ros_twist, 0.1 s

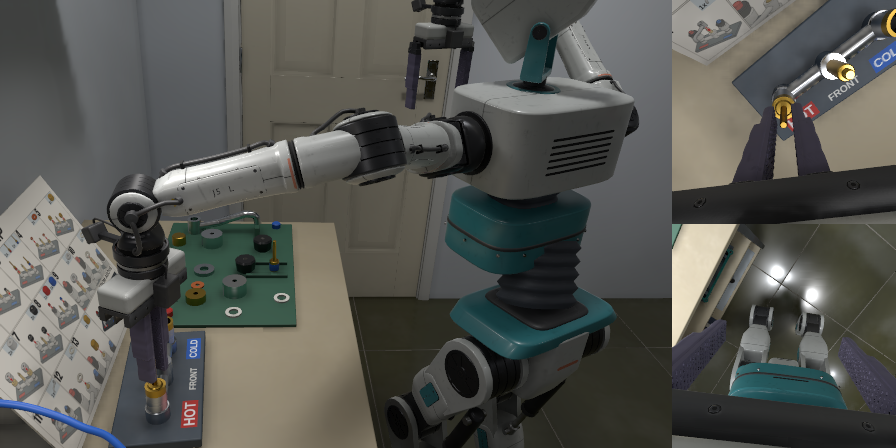R 302 40 361, 0 0 -100, 0 -100 0, 128. L -12 775 113, 0 0 -100, 64 -77 0, 18. Base. Camera -692 910 685, 76 -48 -45, -51 -86 6

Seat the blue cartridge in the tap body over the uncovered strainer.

right_twist: {linear: {x: 0.000, y: 0.000, z: 0.000}, angular: {x: 0.00, y: 0.00, z: 0.00}}
right_gripper: {position: 0.128}
left_twist: {linear: {x: 0.004, y: -0.003, z: 0.100}, angular: {x: 0.00, y: 0.00, z: 0.00}}
left_gripper: {position: 0.018}
cmd_vel: {linear: {x: 0.000, y: 0.000}, angular: {z: 0.00}}
